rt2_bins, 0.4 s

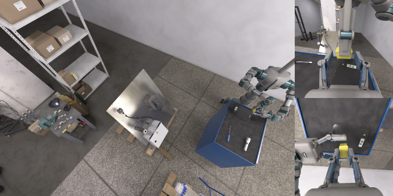R 544 -69 422, 0 0 -100, 13 -99 0, 24. L 545 -68 392, 15 -99 0, -99 -15 1, 62. Base. Camera 1740 -709 1854, -39 -30 -87, -56 83 -4

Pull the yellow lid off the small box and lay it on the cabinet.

0 128 128 128 128 128 128 218 128 128 128 128 128 127 191 128 128 128
